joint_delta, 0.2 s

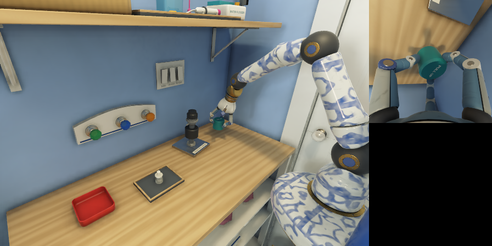R joints -6 26 -3 100 5 35 -5, 607 43 100, 33 5 -94, 94 9 33, 52, tips 0 -32 144, 31 17 145, -30 17 145. Torso joints 502. Camera -77 687 552, 76 -47 -45, -52 -85 2

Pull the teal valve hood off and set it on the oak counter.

R511539493508503459504485t500533483i450476461m551478459
